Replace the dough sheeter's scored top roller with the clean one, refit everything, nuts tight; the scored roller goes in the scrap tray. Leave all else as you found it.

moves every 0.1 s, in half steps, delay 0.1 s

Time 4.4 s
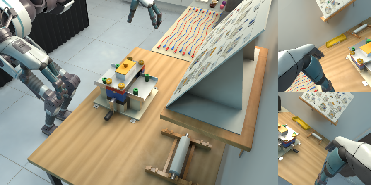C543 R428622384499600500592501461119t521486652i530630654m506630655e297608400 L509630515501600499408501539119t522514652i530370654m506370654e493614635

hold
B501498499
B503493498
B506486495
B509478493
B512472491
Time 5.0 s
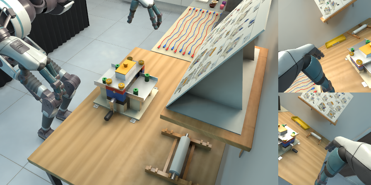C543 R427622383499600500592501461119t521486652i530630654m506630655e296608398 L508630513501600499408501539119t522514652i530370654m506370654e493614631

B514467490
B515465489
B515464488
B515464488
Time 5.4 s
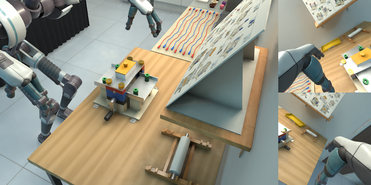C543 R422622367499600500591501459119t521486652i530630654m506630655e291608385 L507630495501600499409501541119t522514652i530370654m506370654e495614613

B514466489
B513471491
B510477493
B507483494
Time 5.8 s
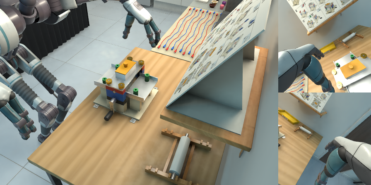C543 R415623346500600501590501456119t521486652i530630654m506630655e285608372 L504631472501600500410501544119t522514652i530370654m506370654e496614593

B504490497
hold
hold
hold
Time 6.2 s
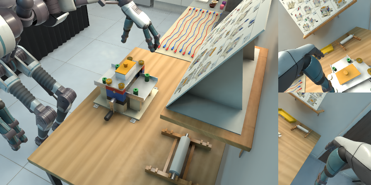C543 R412622340500600501589501455119t521486652i530630654m506630655e283608367 L503630465501600500411501545119t522514652i530370654m506370654e496614586

hold
hold
hold
hold
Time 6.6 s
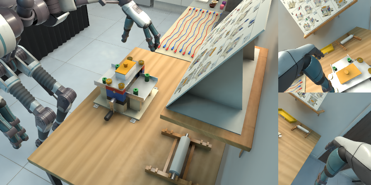C543 R413622341499600500589501455119t521486652i530630654m506630655e283608367 L503630466500600499411501545119t522514652i530370654m506370654e496614586

hold
hold
hold
Li502500500m501500500
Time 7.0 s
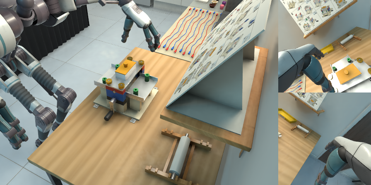C543 R413622341499600501589501455119t521486652i530630654m506630655e283608367 L503630466501600499411501545119t522514652i530370654m506370654e496614586

Li503500500m502500500
Li503500500m503500500
hold
hold
hold
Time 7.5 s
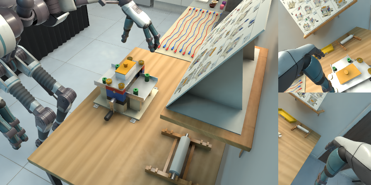C543 R413622341499600501589501455119t521486652i530630654m506630655e283608367 L503630465501600499411501545119t521514652i533371654m509370654e496614586

hold
hold
hold
Ri502500500m501500500
Ri503500500m502500500
Ri503500500m503500500
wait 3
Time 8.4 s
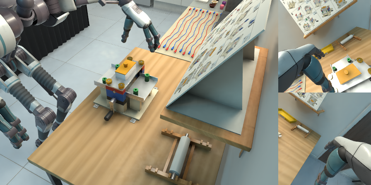C543 R413622341499600501589501455119t521486652i533629654m509630655e283608367 L503630465501600499411501545119t521514652i533371654m509370654e496614586

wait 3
R500502500
hold
R497504499502502499500
R496506498
R496508498502502499500e496508500
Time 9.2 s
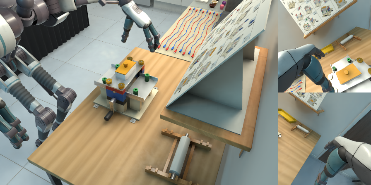C543 R412623341500600501589501454119t521486652i533629654m509630655e283608367 L503630466501600499411501545119t521514652i533371654m509370654e496614586

R496508498502502499500e494506501
R496508500503504498500e494508501
R496512500504504500500
R497514499504504500500
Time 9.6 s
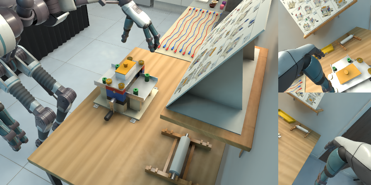C543 R412625341501600503588501452119t521486652i533629654m509630655e282611367 L503630466501600499411501545119t521514652i533371654m509370654e496614586

R497516499504504500500e501518497
R497518499505504497500e499522498
R498518501505502497500
R502518503505502497500
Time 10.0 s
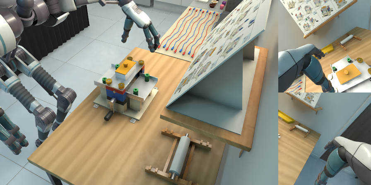C543 R411628341502600506586501450119t521486652i533629654m509630655e282614367 L503631465500600499411501545119t521514652i533371654m509370654e497614586

R503520505506504499500e501518497
R505522504506504499500e499516498
R506520506506504499500
R509522508508504498500
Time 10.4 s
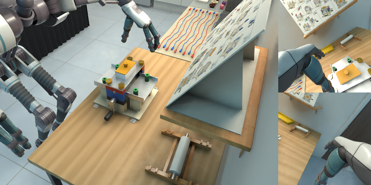C543 R412632342504599511585502448119t521486652i533629654m509630655e282620366 L503630465501600499411501545119t521514652i533371654m509370654e496613586

R513522511506502499500e509532495
R515522514506502499500e512536493
R516524516506502499500e515530494 Le502498499
R520522518508502498500e517528493 Le502500499
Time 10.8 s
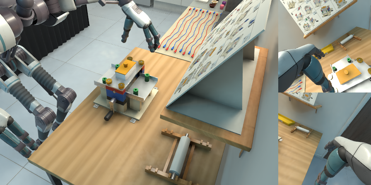C543 R415636345505599515584504446119t521486652i533629654m509630655e284626365 L503630465501600499411501545119t521514652i533371654m509370654e496613586

R524520521508500498500e522528490
R527516523506500499500e526528489
R531516526506500499500e524524490
R535516528e531522489
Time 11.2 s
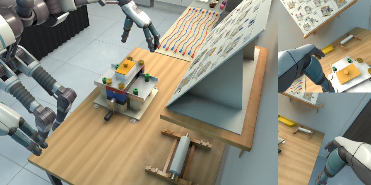C543 R420640349506598520584505446119t521486652i533629654m509630655e288631363 L503630465501600499411501545119t521514652i533371654m509370654e496614586

R536514530503498498500e533520490
R538512533503498498500e533518490
R537508536504498500500e533512490
R538508538504498500500e538510490
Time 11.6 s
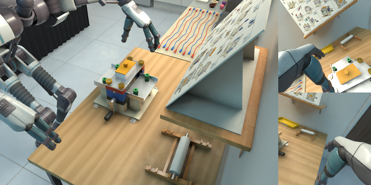C543 R427643356507597523585506447119t521486652i533629654m509630655e295635361 L503630465501600499411501545119t521514652i533371654m509370654e496613586

R541504539502496499500e541508490
R542502540502496499500e541506490
R541500543e541500490
R540498544500496500500e543498491
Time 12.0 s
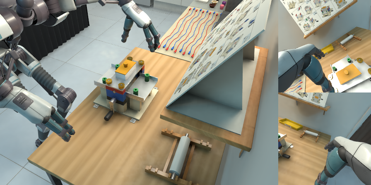C543 R435644364507597525586507449119t521486652i533629654m509630655e303637359 L503630465501600499411501545119t521514652i533371654m509370654e496613586

R540494544498496501500e543494491
R540494544498496501500e546490492
R538494545498496501500e544486493
R538490545496496500500e540484493
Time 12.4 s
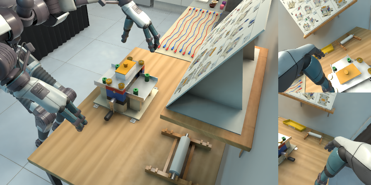C543 R443643373505597524587507451119t521486652i533629654m509630655e312636357 L503631465501600500411501545119t521514652i533371654m509370654e496614586

R535488544496496500500e545480494
R532488544496496500500e539476496
R530488540496496500500e540476497
R528488539494498501500e536472498
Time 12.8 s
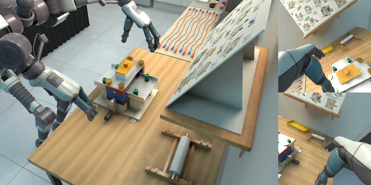C543 R451641382504598521588506454119t521486652i533629654m509630655e321632356 L503630465501600499411501545119t521514652i533371654m509370654e497614586

R525490539494498501500e537470499
R524486537494498501500e534472499
R522486534494498501500e532472500
R521488532492498502500e531468501
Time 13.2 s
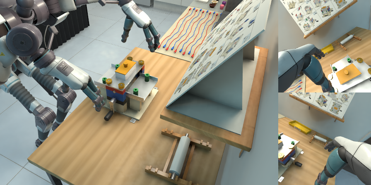C543 R455638389502599516589505455119t521486652i533629654m509630655e329627355 L503631466501600499411501545119t521514652i533371654m509370654e496613586

R519486528491498501500e527464503
R514488529491500501500e524470502
R512490525493500500500e523472503
R513488522494500501500e521470504 Le500500500
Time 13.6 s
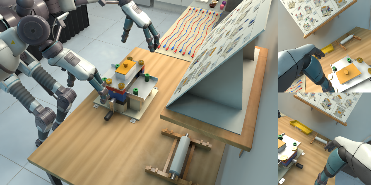C543 R459636395501599510589504455119t521486652i533629654m509630655e335620356 L503631466501600499411501545119t521514652i533371654m509370654e496613586

R512488521494500501500e519470505
R508488518493500500500e516474504
R507492517493500500500e515474505
R506490515494500501500e511476503
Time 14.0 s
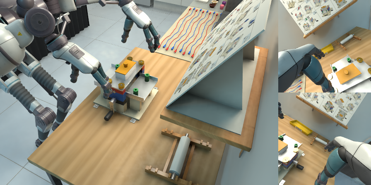C543 R461634398501600506589502455119t521486652i533629654m509630655e338615356 L503631466500600499411501545119t521514652i533371654m509370654e497614586

R504494511494500501500e512478505
R505492509e506482503
R504496507496500500500e504484502
R504494507e504484502
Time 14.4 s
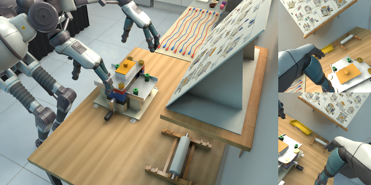C543 R462632401500600502589501455119t521486652i533629654m509630655e341610357 L503631466500600499411501545119t521514652i533371654m509370654e497614586

R501498506
R502496503498500501500
R501498502
hold
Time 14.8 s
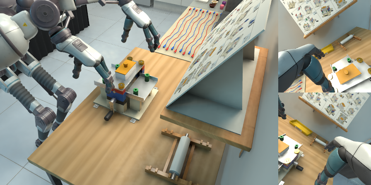C543 R463632402500600500589500455119t521486652i533629654m509630655e342608358 L503630466501600499411501545119t521514652i533371654m509370654e496614586

hold
R500500500i500499501 Li500501501
R502502503500502500500t500503501i500494501m500496500 L498500501500502500500t500497501i500506501m500504500
R504504507500504500500t500507501i500490501m500493500 L498504504t500493501i500510501m500507500
R509506511500506500500t500510501i500490500m500490500 L497506506500506500500t500490501i500510500m500510500
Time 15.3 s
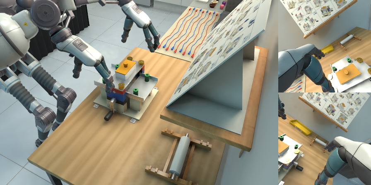C543 R463631402500600500589500455119t521486652i533629654m509630655e342607358 L503630465501600499411501545119t521514652i533371654m509370654e496614586

R514508515499510498500t500510500i501494498m500490500 L495508507500508500500t500490500i501506498m500510500
R518512522499512498500t500510500i501494499m500489500 L492510509500512500500t500490500i501506499m500511500
R521516527500514500500t500510500i500493500m500489500e540488509 L489516513500514500500t500490500i500507500m500511500
R525518532500518500500t500511500i500491500m500489500e545484511 L487518517500516500500t500489500i500509500m500511500
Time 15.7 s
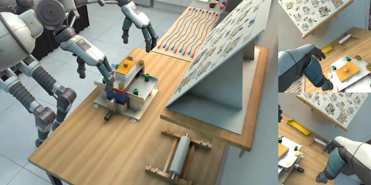C543 R465633405500600500586500449095t522500653i534615654m509616654e347607358 L502632467501600500414501551095t522500653i534385654m509384654e496615589

R530518536500520500500t500511500i500490500m500490500 L488520519499518503500t500489500i500510500m500510500
R531518537500522500500t500511500i500489500m500490500 L486518520499520503500t500489500i500511500m500510500
R530520536500522500500t500511500i500489500m500489500 L485520518500520500500t500489500i500511500m500511500
R528520537500522500500t500510500i500489500m500489500 L485520518500518500500t500490500i500511500m500511500
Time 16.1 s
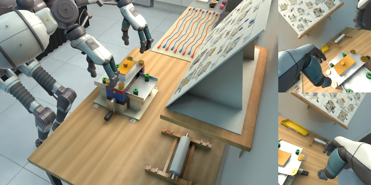C543 R470636411500600500579500439072t522512653i534604655m509604655e357604361 L499635470500600499420501559071t522488653i534396655m509396654e496619595

R528520537498520501500t500509500i500495500m500495500 L484520516501518502500t500491500i500505500m500505500
R530520536498520501500t500502500i500495500m500495500e562486524 L487518517499518503500t500498500i500505500m500505500
R530520536500522500500t500502500i500496500m500496500 L487518517498520501500t500498500i500504500m500504500
R527518535500520500500t500499500i500499500m500499500 L489518518500518500500t500502500i500501500m501500500
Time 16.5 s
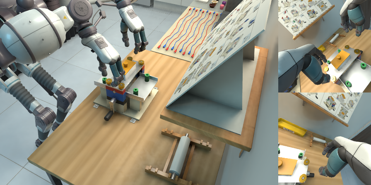C543 R476640418500600500569500428049t521524653i534593655m509593655e370603365 L496639473500600500428500570048t522476653i534407655m509407654e494623601

R525516532500518500500t500508499i500496499m500497499 L490514515500514500500t500492499i500504499m500503499e492504526
R521514525500514500500t500501500i500499500m500499500 L490512510501512502500t500499500i500501500m500501500
R517512520500512500500t500502500i500499500 L492510509501510502500t500497500i500501500
R512510516500510500500t500499500i500501500 L492510507501508502500t500501500i500499500
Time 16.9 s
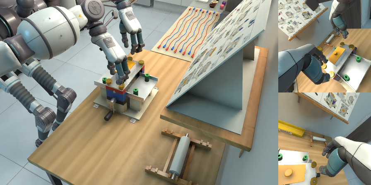C543 R482644425500600500558500418041t522528653i534588654m509589654e381601370 L494643477500600500438500578041t522473653i534412654m509411654e493624606

R510508513500508500500 L496506505498506501500
R508506509500506500500 L498504504498504501500
R506504506 L498502504500504500500
R505502504500502500500
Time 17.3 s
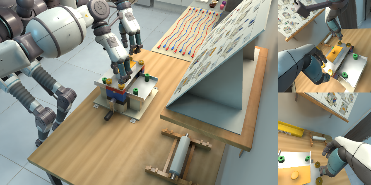C543 R484646428500600500553500415042t522527653i534589654m509589654e386602372 L493644478500600500441500581042t522473653i534411654m509411654e492626608

L498502501
R502500503500502500500
hold
hold
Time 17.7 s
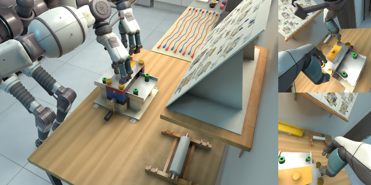C543 R485646428500600500552500414042t522527653i534589654m509589654e387602373 L493645479500600500442500582042t522474653i534411654m509411654e492626609

hold
hold
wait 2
R499516503 L500516500
R499534503e501512497 L500532500500502500500
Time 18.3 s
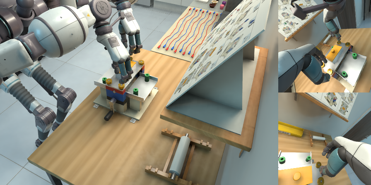C543 R485646429500600500551500414042t522527653i534589654m509589654e387602373 L493645479500600500442500582042t522474653i534411654m509411654e492626609

R499550503e503518498 L503548501
R501552502t500501500i500499500m500498500e502520496 L503552501t500499500m500502500
R499546503t500504500i500496500m500495500e502520496 L500544500t500496500i500504500m500505500
R500534500t500508500i500493500m500492500 L500532500t500492500i500508500m500508500
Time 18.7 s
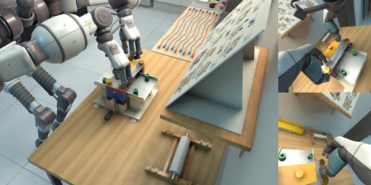C543 R485656429500600500551500414041t522527653i534589654m509588654e388605372 L493654479500600500443500582041t522473653i534411654m509412654e492630610

R500518500t500510500i500490500m500490500 L500518500t500490500i500510500m500510500
R500512500t500510500i500489500m500494500 L500512500t499490500i500511500m500507500
Rt500507500i500496500m500495500 Lt499492500i500504500m500505500
Rt500498500i500501500m500499500 L500502500t500502500m500500499
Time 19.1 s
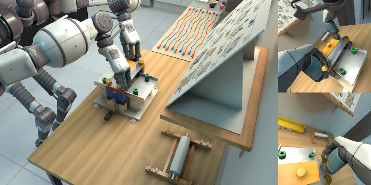C543 R485660429500600500551500414021t522537653i534578655m509578655e388607372 L493658479500600500443500582020t521463653i534422655m509422655e491633611

Rt502515495i498492497m500492496 Lt502486496i499507498m499508497
Rt504532487i497483494m499484492 Lt504468487i497516494m499517492
Rt504535485i497481493m499484492 Lt506456479i496523491m499522489
Lm499520490
Rt506538483i497480492m499483492 Lt505457479i496523491m498521490
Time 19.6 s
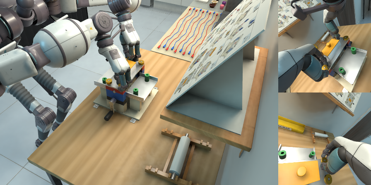C543 R485660430500600500552500414016t521540652i534577654m508575653e388607372 L493658479500600500443500582015t522460652i534424654m509425653e491633611

Rt507541480i497478491m499481490
Rm499481491 Lt505459480i497523491m500519491
R499500498500498500500 L502500499500498500500t505462483i498522492m502516493
R500498500500496500500 L502500499500494500500t504464484i497521492m501515493
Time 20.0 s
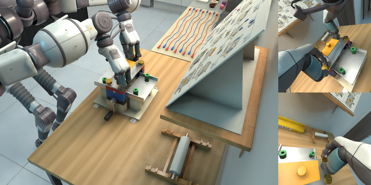C543 R485660430500600500552500414014t521541652i535576653m508575653e388607372 L493658479500600500443500582013t522459652i533424654m507427653e491633611

R499498498500472500500 L499500498500474500500t502466486i496519493m499514494
R499498498500432500500t507538482i495480493e436512466 L498500497502444499500t502470488i496516494m499512495
R498498497500404500500 L499500498502422499500t502473490i497515495m500511496
R500498496500398500500t503536483m501483491e406522458 L501500497502416499500t505475491i497513495e522474427
